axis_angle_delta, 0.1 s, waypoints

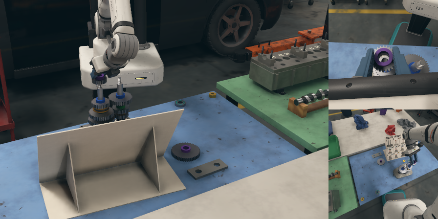R 463 -71 262, -66 -33 -67, -44 90 -1, 32. Base. Camera 1887 -135 902, -86 18 -48, 19 98 2

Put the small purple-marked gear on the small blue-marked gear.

position: 0.0 0.0 -1.5; rotation: 0.42 -0.12 0.90 0.7; gripper: 1.6
